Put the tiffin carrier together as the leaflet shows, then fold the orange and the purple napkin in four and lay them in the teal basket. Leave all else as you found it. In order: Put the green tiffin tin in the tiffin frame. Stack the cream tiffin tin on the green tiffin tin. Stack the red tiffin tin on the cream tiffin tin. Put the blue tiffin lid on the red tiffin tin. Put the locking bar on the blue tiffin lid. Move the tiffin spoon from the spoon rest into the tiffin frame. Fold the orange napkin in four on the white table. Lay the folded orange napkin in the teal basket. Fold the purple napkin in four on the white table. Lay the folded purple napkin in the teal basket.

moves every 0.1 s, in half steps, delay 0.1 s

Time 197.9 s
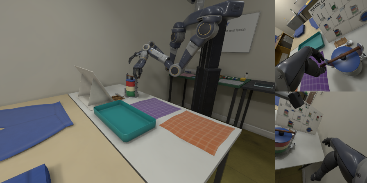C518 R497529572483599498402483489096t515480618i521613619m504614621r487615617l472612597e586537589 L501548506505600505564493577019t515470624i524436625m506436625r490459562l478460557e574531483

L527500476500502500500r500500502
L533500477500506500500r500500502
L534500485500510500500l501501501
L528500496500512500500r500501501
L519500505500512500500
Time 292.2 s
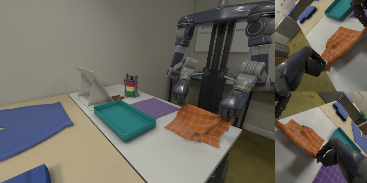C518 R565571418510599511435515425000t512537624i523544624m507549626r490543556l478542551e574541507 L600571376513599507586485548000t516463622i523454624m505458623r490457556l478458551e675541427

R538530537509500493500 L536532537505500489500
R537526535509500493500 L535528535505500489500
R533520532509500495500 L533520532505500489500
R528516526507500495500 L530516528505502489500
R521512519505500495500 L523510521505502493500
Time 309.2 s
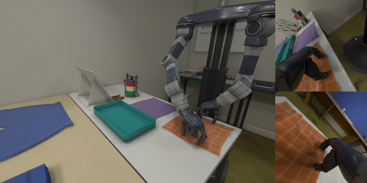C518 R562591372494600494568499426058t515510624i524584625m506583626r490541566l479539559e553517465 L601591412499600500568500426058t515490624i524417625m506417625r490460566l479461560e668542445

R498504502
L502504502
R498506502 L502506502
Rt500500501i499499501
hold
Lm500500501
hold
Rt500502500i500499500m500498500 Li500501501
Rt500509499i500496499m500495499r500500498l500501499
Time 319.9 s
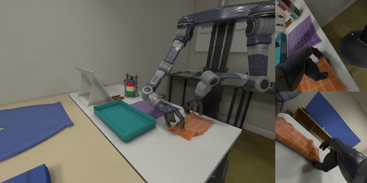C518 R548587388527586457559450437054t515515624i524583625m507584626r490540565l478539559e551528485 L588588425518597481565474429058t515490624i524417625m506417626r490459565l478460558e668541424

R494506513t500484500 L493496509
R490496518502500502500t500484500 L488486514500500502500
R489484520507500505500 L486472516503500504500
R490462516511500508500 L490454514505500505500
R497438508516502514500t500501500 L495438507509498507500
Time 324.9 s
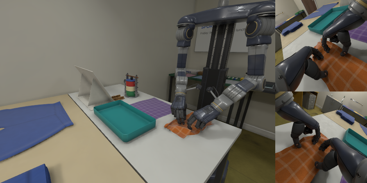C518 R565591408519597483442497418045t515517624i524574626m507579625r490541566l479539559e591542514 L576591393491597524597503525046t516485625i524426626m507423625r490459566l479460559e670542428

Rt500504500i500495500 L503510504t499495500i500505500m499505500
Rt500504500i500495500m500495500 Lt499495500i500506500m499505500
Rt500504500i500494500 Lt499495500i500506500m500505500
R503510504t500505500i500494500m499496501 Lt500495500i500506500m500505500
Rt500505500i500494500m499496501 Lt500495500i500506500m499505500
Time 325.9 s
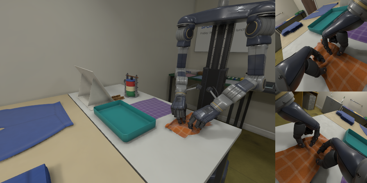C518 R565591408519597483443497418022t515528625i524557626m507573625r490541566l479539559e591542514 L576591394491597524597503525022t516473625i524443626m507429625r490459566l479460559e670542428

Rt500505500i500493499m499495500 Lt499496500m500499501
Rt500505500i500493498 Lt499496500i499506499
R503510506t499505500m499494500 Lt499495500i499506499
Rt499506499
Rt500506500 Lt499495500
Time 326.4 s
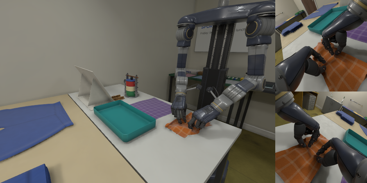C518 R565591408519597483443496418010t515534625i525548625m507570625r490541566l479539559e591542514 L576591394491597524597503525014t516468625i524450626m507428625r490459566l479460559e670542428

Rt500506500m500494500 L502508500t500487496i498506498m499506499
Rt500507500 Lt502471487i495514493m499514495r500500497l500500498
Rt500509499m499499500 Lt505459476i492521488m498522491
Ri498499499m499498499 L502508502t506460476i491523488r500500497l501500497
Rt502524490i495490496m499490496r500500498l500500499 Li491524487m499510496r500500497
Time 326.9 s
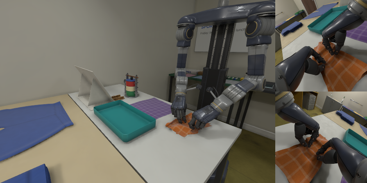C518 R565591408519597483443497418004t515539626i525550625m507566625r490541566l479539559e590542514 L576591394491597524597503525001t514461623i524451625m506440621r490459564l479460557e670542428

R501508506t505539479i492480491m499480492r500500497l500500497 Lt507464478m500509496l500500498
Rt508547471i491474487m499477490 L504508499m500510496r500500497l500500498
Rt508544472r500500497l501500497 Lm500511496l500500498
R498508502r500500497 L504510501t508466479i490523487r499500497l500499498
R498510502l500501498 Ll500499498
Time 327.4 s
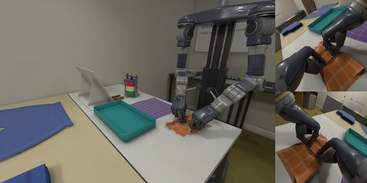C518 R566591408520597483442498418000t513545624i525551626m511560623r491540563l479539556e591542514 L576592394491597524597503525000t513455621i525451625m506442621r491460560l479460554e670542428

Rr499500497l500500498 Lr500499498l500499498
Rl500500498 Li490524487m500512495
Rr500501497l500501498 Lr500499499l500499499
Rl500501498 Lr499499499
Rr500501498
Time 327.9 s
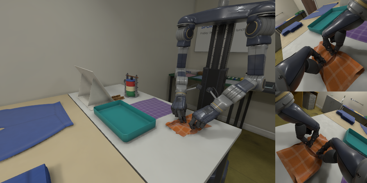C518 R566591408520597483442497418000t513545624i525550626m511560623r490541558l479541553e590542514 L576592394491597524597503525000t513454621i525450626m507441621r490459557l478459551e670542429

Rr500501499l500501499 Lr500498499
L502508500
R499504504r499501499 L502504500
R499496504r499501499 L502496500
R499484504 L502482500
R499470504 L502466500
R499466506 L504464499t508467479
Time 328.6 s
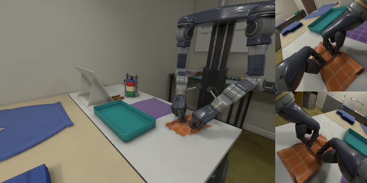C518 R565590408520597484442498418000t513545624i525550626m511560623r490542556l478542551e591543514 L576590394492597524597502525000t513453621i525450626m507441622r490457556l478458551e670542428

R501474504 L504472499
R500486502 L504484497
R498494502m495483492
hold
hold
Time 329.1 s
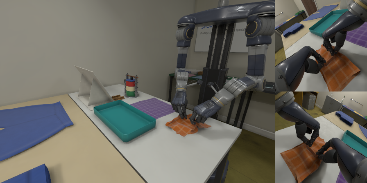C518 R566584409520597484442498418000t512545624i525550626m510560623r490542556l478542551e590542514 L576584394491597524597502525000t513453621i526449626m507441622r490457556l478458551e670542428

hold
R499488504 L504488499
R498476502 L502474500
R498458502 L502456500
R498440502 L500440500
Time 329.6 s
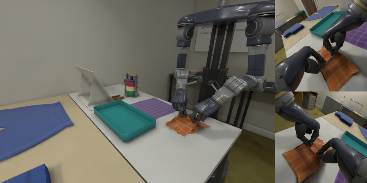C518 R565581409520597484442498418000t512545624i525550626m509560624r490542556l478542551e590542514 L576581394491597524597502525000t513453621i525449626m507441622r490457556l478458551e670542428

R497428505 L496428503
R491424507 L491422505
R483422510 L485422508
R480424513 L484424512500498500500
R483436510498494500500 L490432512498494500500e492490461
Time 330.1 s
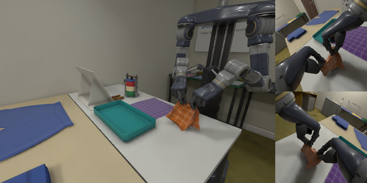C518 R563561410519597484442498418000t512545624i525550626m509560624r490542556l478542551e584542511 L573562396492597524597502525000t513453621i525449626m507441622r490457556l478458551e669540420

R493448505498486502500 L501444510498488502500e497496482
R504464499499478504500 L517464508498478502500e505506521
R513480494497472505500 L529480504497472505500
R519490491494470503500 L535488503495470505500
R519494491496472503500 L535492503494472503500
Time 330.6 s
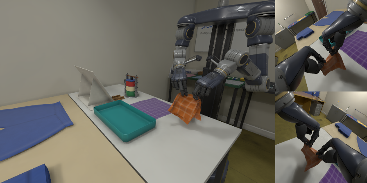C518 R563551410519597485458494409000t512545624i525550626m509560624r490542556l478542551e577542508 L575551397485597519590506542000t513453621i525449626m507441622r490457556l478458551e669541422

R513496494496478503500 L527496502496478503500
R510500497498486502500 L518496499498486502500
R504500497
hold
L504500497500500498500
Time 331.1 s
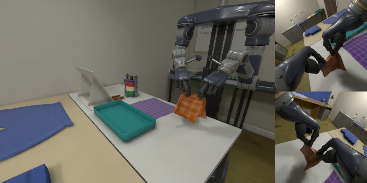C518 R566550408520597486472492404000t512545624i525550626m509560624r490542556l478542551e574541507 L580550398480597515583508555000t513453621i526449626m507441622r490457556l478458551e670542438

hold
hold
hold
hold
hold
B504495493
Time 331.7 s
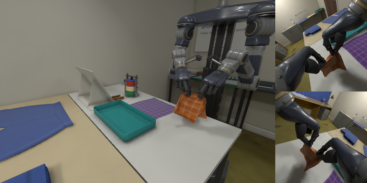C518 R566550408520597486472492404000t512545624i525550626m509560624r490542556l478542551e574541507 L580550397481597515583508555000t513453621i526449626m507441622r490457556l478458551e670542437

B512484478
L496500501 B521471462
B527461450
R483504507498500498500 B529457445
B528458446
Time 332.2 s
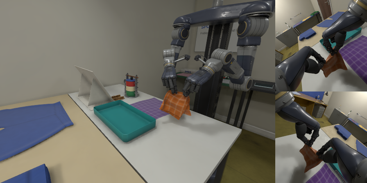C518 R545550418518597484462492408000t512545624i525550626m509560624r490542556l478542551e563541515 L558550406482597517588508546000t513453621i526449626m507441622r490457556l478458551e651542436

B524465454
B517476467
B508489484
hold
hold
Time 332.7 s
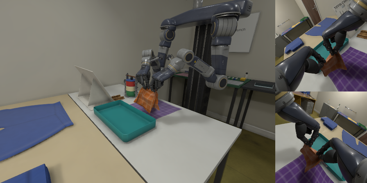C518 R515550437516597481449492415000t512545624i525550626m509560624r490542556l478542551e549541530 L526550424486597519594507533000t513453621i526449626m507441622r490457556l478458551e624542440

hold
hold
hold
hold
hold
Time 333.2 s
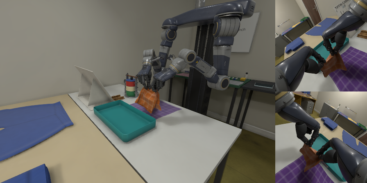C518 R516550436516597481449492414000t512545624i525550626m509560624r490542556l478542551e549541530 L527550423485597519594508533000t513453621i526449626m507441622r490457556l478458551e624542439

hold
R504498499 L504498499500500500500
hold
R498500502
L500500502
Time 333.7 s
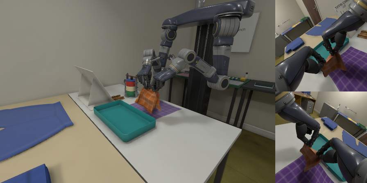C518 R516550436516597481449492414000t512545624i525550626m509560624r490542556l478542551e549541530 L527550423485597519594508533000t513453621i525449626m507441622r490457556l478458551e624542439

hold
hold
hold
hold
R495510497 L495508495
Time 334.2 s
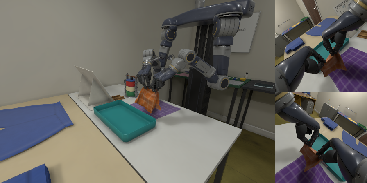C518 R516550436516597481449492414000t512545624i525550626m509560624r490542556l478542551e549541530 L527550423485597519594508533000t513453621i525449626m507441622r490457556l478458551e624542439

R487520492 L488518488
R471530480 L472528476
R457536466 L459536466
R447538457 L449536457498502502500
R443536456 L444534451
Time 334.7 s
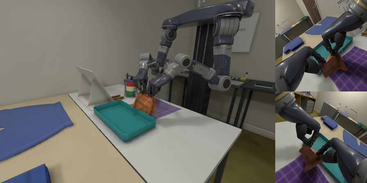C518 R509557430516597482449492414000t512545624i525550626m509560624r490542556l478542551e544540528 L520557417486597519594507533000t513453621i525449626m507441622r490457556l478458551e622542432

R445536457 L447534453
R450536461 L452534458
R452536464498500502500 L454536462
R452538464 L454536462498500502500
R455538466497502505500 L456534462
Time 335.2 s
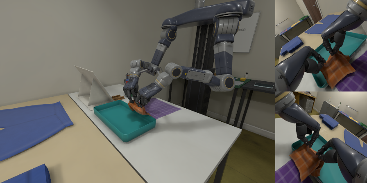C518 R495567419516597482450492414000t512545624i525550626m509560624r490542556l478542551e532535522 L506567405485597519594508532000t513453621i525449626m507441622r490457556l478458551e614538416

R457538468 L458534464499500504500e472480462
R459538470 L461534465497500505500
R461538471497500505500 L463534467497500505500
R464536473 L463534469497500505500
R464536475497502505500 L465532471
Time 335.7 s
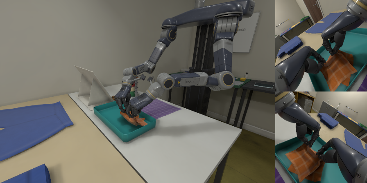C518 R483577409514597480450489414000t512545624i525550626m509560624r490542556l478542551e524530514 L494578396483597517594511532000t513453621i525449626m507441622r490457556l478458551e606534407

R466532475 L468528472498500502500
R469528478 L470524474
R471524480 L472520476
R475522483 L475518479498498502500
R482516488 L482512484
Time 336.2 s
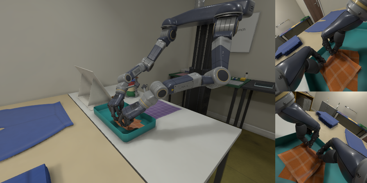C518 R475585402512597479449488415000t512545624i525549626m509560624r490542556l478542551e519523503 L486585389482597516594512532000t513453621i525449626m507441622r490457556l478458551e597528403

R489510494 L488506490
hold
R499502504 L500498498
Rm496482491
hold
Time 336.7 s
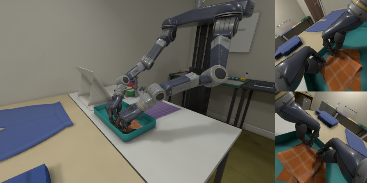C518 R472587400512597478449487415000t512545624i525549625m509560624r490542556l478542551e519519497 L484587387481597516594513532000t513453621i525449626m507441622r490457556l478458551e593526402

Rt510542474i491477488m495483492 Li490524487
Rt507527486i496489495m496491496r500500502l500499501 Lt505480488i494514493m499506497r500501502l500501501
Rt504493499i500513501m498509500r500498506l501497503 Lt503506500i498494499m499494501r500501504l501502505
Rt503469501i500530500m501522501l501498507 Lt502526503i501481500m500485503r500504507
R503498504t503462501i498531499m500524502r500499507 Lt504530504i501478499m500485503r500502507l501501506
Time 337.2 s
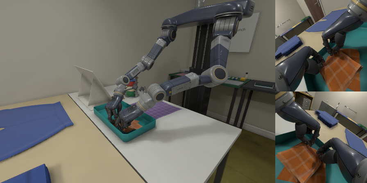C518 R472587400512597478449487415002t514544623i526556626m506565624r490541560l478539554e519519497 L483587387481597516594513533000t512455620i523445626m506437623r490458559l479460554e593526402

Ri498523498l500500504 Lt502523503i500482499m500490502
Rt500489499i498508499m500509500r500500502 Lt500508501i499493500m500497501r500499503l500501502
Rr500500501l500500501 Lr500500502l500500501
Lm500501500l500500501
Lt500499500
Rm500501500
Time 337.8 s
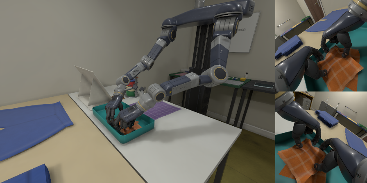C518 R472587401512597478449487415060t515510624i523584625m506586625r490540566l478539559e519519497 L483587387481597516594513533041t515481625i523425626m506425625r490460566l479461559e593526402

R502494502m500499500 L500492502
R500488502 L500486502
R500480502 L502472500
R501470504m500498500 L502458502500502500500
R501458510 L505446505498508498500
R503450520e485506535 L509440507498512498500e507488477
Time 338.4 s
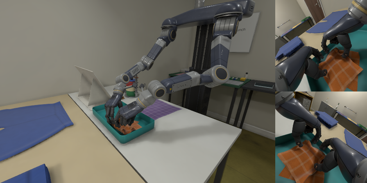C518 R472583400512597478449487415059t515510624i523584625m506585625r490540566l478539559e518520499 L483582387481597516594513532040t515481625i523425626m506425625r490460566l479461560e594526401

R503448538502498502500 L515442506495520497500
R502450554503498504500 L519446505495528495500
R502454568503496504500 L521446505495534495500
R501456579505496503500 L521448505493536495500
R500458583505496503500 L519450503493536495500
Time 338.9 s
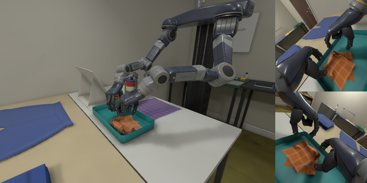C518 R472570412509597480451487414059t515510624i523584625m506584625r490540566l478539559e517525513 L487566388488598515599511511040t515481625i523425626m506426625r490460566l479461560e596522395

R500458583505496503500 L517454508493534495500
R500458583505496503500 L513472518493534497500
R502460583505496503500 L505496532493534497500
R510470581505496505500 L494522545492534497500
R519482578507496505500 L486542559492536497500
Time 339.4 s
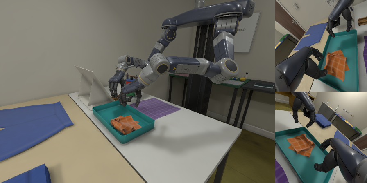C518 R472559434506598483453488412059t515510624i523584625m506584625r490540566l478539559e523531528 L491558391496599510597507477040t515481625i523425626m506426625r490460566l479461560e594517391

R535498574507494507500 L483550565492534497500
R546514570507494507500 L483550563492534499500
R554522563507494507500e574526522 L485550561492532501500
R550522553507494507500 L486546555492530501500
R540518537507494505500 L490534542494522499500
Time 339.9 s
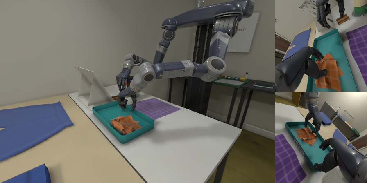C518 R481559454499599489458490410059t515510624i523584625m506584625r490540566l478539559e540538537 L486571407499600503584502446040t515481625i523425626m506426625r490460566l479461560e584517397

R525512523505496503500 L494520527496514501500
R512506512 L498508512
hold
hold
hold
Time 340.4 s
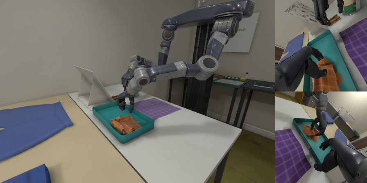C518 R486562460496600492460491409059t515510624i523584625m506584625r490540566l478539559e551541537 L485577414500600500577500436040t515481625i523425626m506426625r490460566l479461560e579516400

L504504501500504500500t500498500i500501500m500501500
L504512501500508500500t501487498i500507499m500506499r500500498l500500499
L504522501500512500500t500497500i500504500m500503500r499500500l501500500
L504528499500516500500t500490498i500506499m500505499r500500499
L504530499500514500500t502477493i499512497m500512496r500499498l500500498
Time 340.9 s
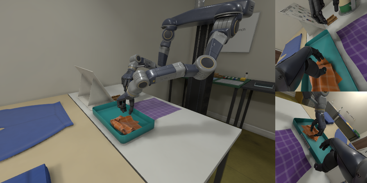C518 R486562460497600492460491409059t515510624i523584625m506584625r490540566l478539559e550541537 L485581414500600500572500431029t516474624i523430625m506429625r490460566l479461559e578516401

L504528501500510500500t500497500i500502500m500502500r501500500l499500500
L502524502500506500500t499511503i501496502m500496502r500500501l500500501
L502520502i501493502
L504514501t499508501
L504508501
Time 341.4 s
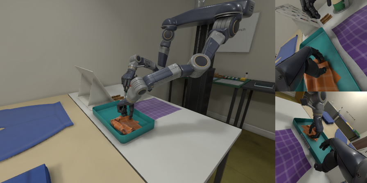C518 R486562460497600492460491409059t515510624i523584625m506584625r490540566l478539559e550541537 L485588414500600500567500426028t515474625i524431626m506431625r490460566l479461560e573514405

L502502500
hold
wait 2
Lt500495500i500506500m500505500
hold
Li500507500m500506500
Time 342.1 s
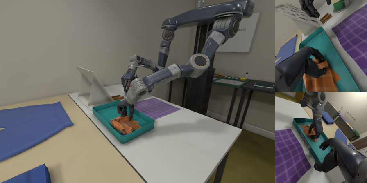C518 R486562460497600492460491409059t515510624i523584625m506584625r490540566l478539559e550541537 L485589414500600500568500426028t515474624i524432626m506432626r490460566l479461560e572514406

Lt500496500i500507500m500505500
Li500507500m500505500
Lt500496500i500507499m500506499
Lt500496500i500507499m500506499
Lt500496500i500506500m500505500
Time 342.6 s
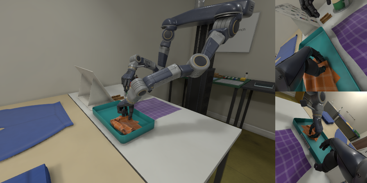C518 R486562460497600492460491409059t515510624i523584625m506584625r490540566l478539559e550541537 L485589414500600500568500426011t515468624i524444626m506441625r490460566l479461560e572514406

Lt500496500i500505500m500504500
Lt500496500i500506499m500504500
Lt500495500m500505500
Lt500495500m500505500
Lt500493500m500505500
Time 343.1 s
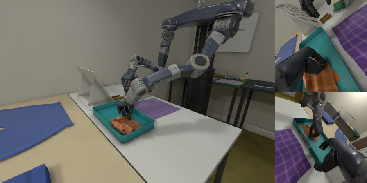C518 R486562460497600492460491409059t515510624i523584625m506584625r490540566l478539559e550541537 L485589414500600500568500426000t515463625i525451625m506448626r490460566l479461560e572514406

Lt500494499m500502499
Lt502479492i496510496m499509495r500500499l500500499
Lt505463481i493517492m498518489r500500497l500500497
Lt507453471i490523488m497523485l501500497
Lr500500497
